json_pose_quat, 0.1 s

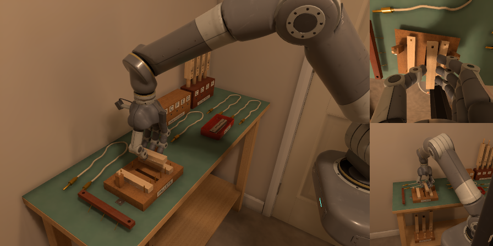R 652 0 120, -1 -6 -100, -22 -97 6, 19, tips 0 -23 175, 30 20 178, 0 20 178, -30 20 178. Camera 379 656 626, 21 -84 -50, -96 -27 5
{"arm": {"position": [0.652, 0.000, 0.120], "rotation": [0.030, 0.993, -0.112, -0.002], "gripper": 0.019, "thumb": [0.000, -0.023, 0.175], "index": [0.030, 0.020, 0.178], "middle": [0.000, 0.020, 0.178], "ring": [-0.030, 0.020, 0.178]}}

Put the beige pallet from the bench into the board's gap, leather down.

{"arm": {"position": [0.656, 0.009, 0.095], "rotation": [0.026, 0.988, -0.151, -0.001], "gripper": 0.004, "thumb": [0.000, -0.009, 0.170], "index": [0.030, 0.013, 0.175], "middle": [0.000, 0.013, 0.175], "ring": [-0.030, 0.013, 0.175]}}
